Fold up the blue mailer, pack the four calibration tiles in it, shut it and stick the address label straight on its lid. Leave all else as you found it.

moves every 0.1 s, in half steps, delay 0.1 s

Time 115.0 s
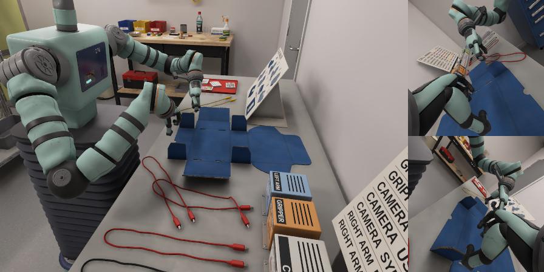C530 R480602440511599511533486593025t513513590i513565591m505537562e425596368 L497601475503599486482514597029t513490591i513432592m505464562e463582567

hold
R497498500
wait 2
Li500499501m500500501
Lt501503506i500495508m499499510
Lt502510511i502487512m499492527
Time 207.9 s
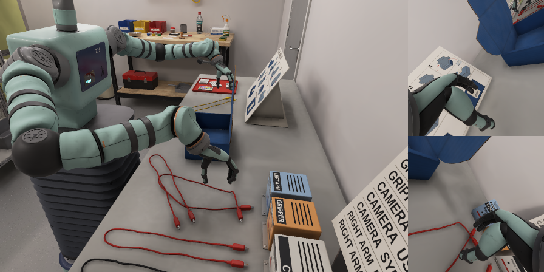C530 R516613384502599486600500510053t513506605i518572605m504572605e427566350 L531600546505599489421510561067t512500604i518421605m503421605e445570593

R515538453 L525496615506462505500
R506520477 L527496617506462505500
R501506493 L527496617506462502500
L527496617506462502500
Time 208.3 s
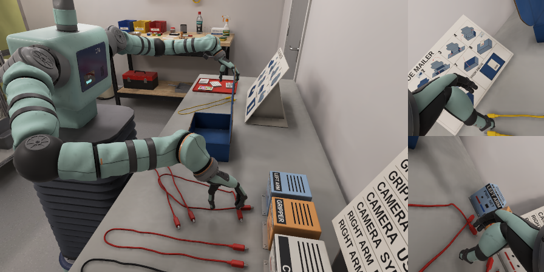C530 R519622373501599486600500510053t513506605i518572605m504572605e427569351 L538600572503600494407505536067t512500604i518421605m503421605e443565595

R500498500500502500500 L525496610507464503500
L520496583507472503500
R497498500 L513498554506480502500
L506498528
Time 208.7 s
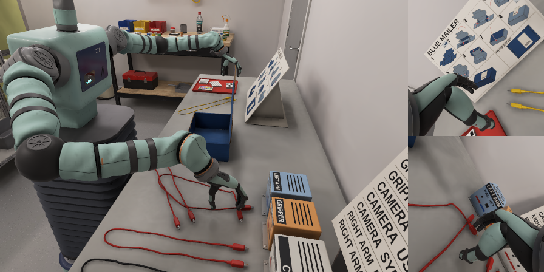C530 R520623373501599486600500509053t513506605i518572605m504572605e427569351 L543599595501600498401502512067t512500604i518421605m503421605e447562594

L502496510503496500500
hold
hold
R498498499 L497498497
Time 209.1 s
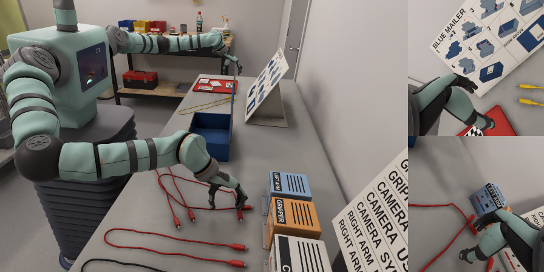C530 R520623373501599486600500509053t513506605i518572605m504572605e427569351 L544599599501600500400501507067t512500604i518421605m503421605e449561593

hold
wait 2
R496496499 L496496499
R494496498 L493496499
hold
